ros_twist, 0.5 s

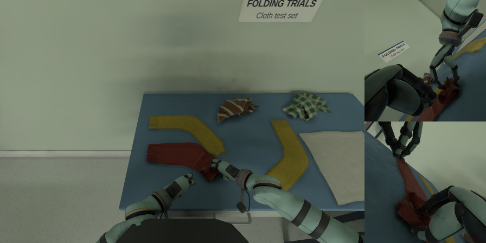R 352 -128 819, 29 28 -91, 66 63 41, 22, tips 13 23 104, 18 58 106, 4 57 106. L 294 -32 863, 43 -44 -79, -55 57 -61, 0, tips 11 -38 101, 20 -41 105, 3 -41 106. Base. Head 0 48. Camera 96 -1 1444, 63 0 -78, 0 -100 0

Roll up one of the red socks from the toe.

right_twist: {linear: {x: 0.001, y: 0.001, z: 0.002}, angular: {x: -0.09, y: 0.10, z: 0.00}}
right_gripper: {position: 0.023}
right_thumb: {thumb_x: 0.000, thumb_y: 0.000, thumb_z: 0.000}
right_index: {index_x: 0.000, index_y: 0.000, index_z: 0.000}
right_middle: {middle_x: 0.000, middle_y: 0.000, middle_z: 0.000}
left_twist: {linear: {x: 0.000, y: 0.000, z: 0.000}, angular: {x: 0.00, y: 0.00, z: 0.00}}
left_gripper: {position: 0.000}
left_thumb: {thumb_x: 0.000, thumb_y: 0.000, thumb_z: 0.000}
left_index: {index_x: 0.000, index_y: 0.002, index_z: 0.000}
left_middle: {middle_x: 0.000, middle_y: 0.000, middle_z: 0.000}
cmd_vel: {linear: {x: 0.000, y: 0.000}, angular: {z: 0.000}}
head: {pan: 0.00, tilt: 0.00}
